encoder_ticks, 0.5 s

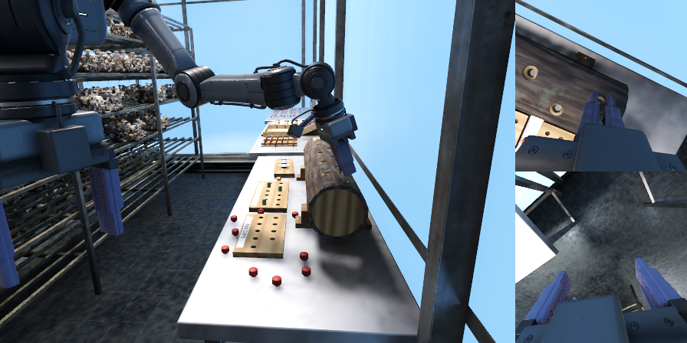R joints 90 41 -110 80 -71 3 130, 546 -305 232, 0 0 -100, 0 -100 0, 94. L joints 34 3 -15 63 30 -82 21, 663 270 172, 27 21 -94, 62 -78 0, 11. Torso joints 640. Base. Camera 860 -460 381, -49 83 -28, 86 50 -4
3070,2511,801,2960,1245,2084,3527,94,2436,2085,1872,2764,2389,1120,2284,11,640,0,0,2048

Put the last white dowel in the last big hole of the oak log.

3070,2511,802,2960,1245,2084,3527,94,2432,2080,1875,2750,2385,1142,2288,0,640,0,0,2048
